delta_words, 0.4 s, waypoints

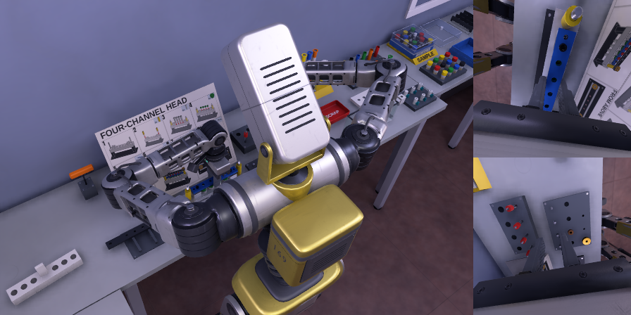R 183 1044 1051, 0 100 0, 56 0 -83, 27. L -37 1096 841, 0 100 0, -56 0 83, 21. Base. Camera 1216, 2 76 65, 100 -3 0

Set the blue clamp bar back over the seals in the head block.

L down 6 tipaway 0 close 21 B500500500
